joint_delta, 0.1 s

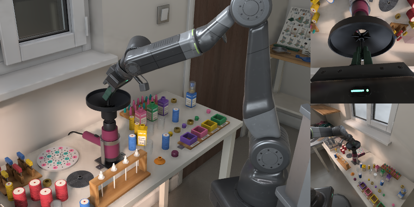R joints -61 22 93 -15 33 25, 408 435 279, 39 41 -83, -72 69 0, 7. Torso joints 424. Base. Camera -715 583 831, 85 -24 -46, -26 -96 2

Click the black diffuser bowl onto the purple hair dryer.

R499504507498489505493 B500500500
